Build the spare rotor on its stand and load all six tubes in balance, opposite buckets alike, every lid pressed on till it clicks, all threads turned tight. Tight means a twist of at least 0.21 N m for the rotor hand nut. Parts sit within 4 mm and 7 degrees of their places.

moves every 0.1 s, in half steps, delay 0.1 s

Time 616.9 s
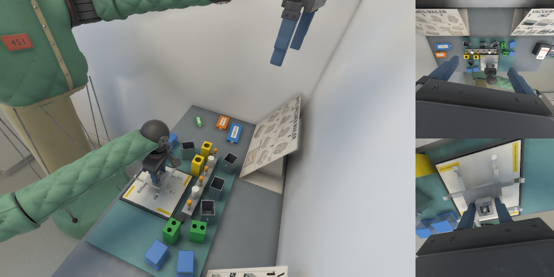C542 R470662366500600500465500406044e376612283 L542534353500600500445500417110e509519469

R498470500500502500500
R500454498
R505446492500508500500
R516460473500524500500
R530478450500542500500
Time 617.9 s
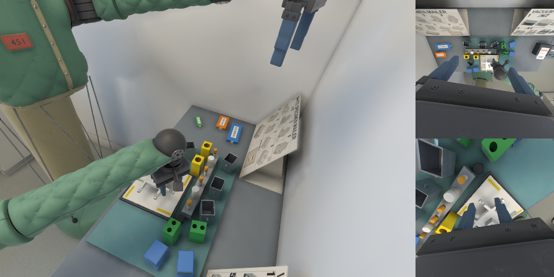C542 R486652343499600500414499450044e377609282 L542534353500600500445500417110e509519469

R541520437498556498500
R523526464498534500500
R509528483498516500500
hold
R498504500500500498500
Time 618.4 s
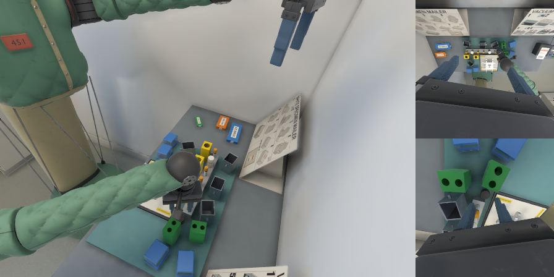C542 R495658331499600500401499484044e378612284 L542534353500600500444500417110e509519469

hold
hold
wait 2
R500496502
hold
hold
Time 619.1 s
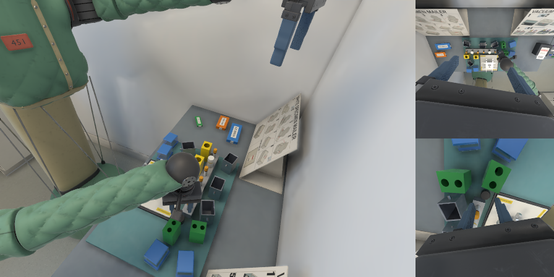C542 R495658332500600500401500483044e378612284 L542534353500600500445500417110e509519469

hold
R498496502500500500491
hold
hold
hold
R496500500
